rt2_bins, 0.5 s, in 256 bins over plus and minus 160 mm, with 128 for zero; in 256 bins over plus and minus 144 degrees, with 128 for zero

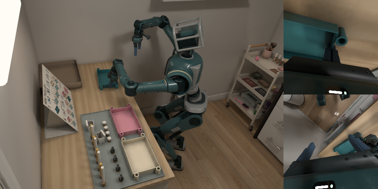R 408 -84 249, 0 0 -100, 0 100 0, 110. L 563 128 19, 27 13 -96, -46 89 -1, 3. Base. Camera 53 1461 1049, 15 -78 -61, -97 -23 7

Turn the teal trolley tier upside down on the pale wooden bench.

0 128 128 137 128 128 128 90 128 128 137 128 128 128 254 128 128 128
